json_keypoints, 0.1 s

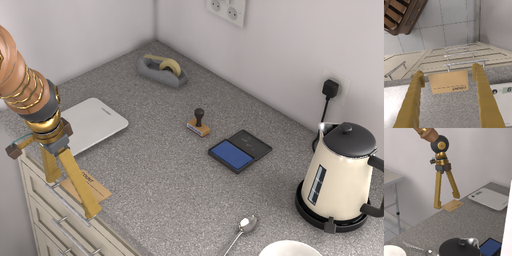R 703 -10 922, 12 -12 -98, 70 71 0, 140. Camera -301 -272 1972, 77 -2 -64, 1 -100 3
{"arm": {"points": [687.8, 5.1, 1040.0, 646.5, -66.4, 921.8, 759.0, 46.9, 921.9]}}

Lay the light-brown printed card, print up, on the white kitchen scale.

{"arm": {"points": [688.0, 4.8, 1035.7, 646.6, -66.4, 917.4, 759.1, 46.9, 917.6]}}
